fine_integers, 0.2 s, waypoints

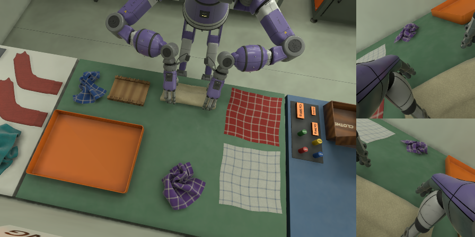R 480 -79 51, 0 15 -99, 100 0 0, 96, tips 15 -9 124, 21 103 125, 4 103 125, -13 103 121. L 480 88 50, 0 -15 -99, -100 0 0, 96, tips 15 8 124, 21 -102 125, 4 -102 126, -13 -102 122. Base. Camera 992 16 971, -37 -5 -93, -18 98 2
47971,-7857,5051,-21421,-21405,-1612,9600,1519,-855,12403,2085,10264,12526,399,10264,12511,-1251,10297,12135,48043,8750,4989,21396,-21465,1654,9558,1512,847,12399,2118,-10208,12537,388,-10215,12560,-1251,-10228,12203,0,0,0

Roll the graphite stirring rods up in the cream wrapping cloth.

48041,-7806,4848,-21489,-21472,-1486,8643,1519,-255,12403,2085,9565,12526,399,9764,12511,-1252,9697,12135,48124,8691,4787,21452,-21532,1656,8663,1512,247,12499,2118,-9708,12537,388,-9815,12560,-1251,-9828,12203,0,6,0
